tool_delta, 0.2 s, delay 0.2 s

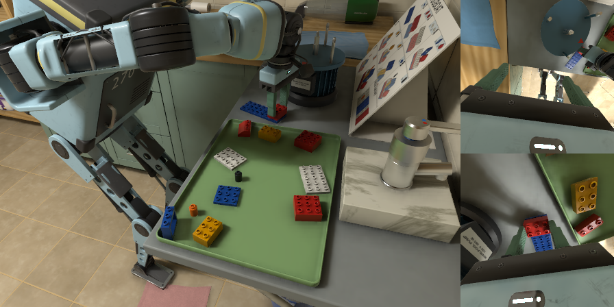R 105 440 728, -1 100 1, -64 0 -77, 46. L 168 175 956, 0 100 0, -41 0 -91, 110. Camera 475, -3 63 77, 100 5 0

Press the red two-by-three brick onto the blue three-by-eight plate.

R500500510500500501490 L500500500
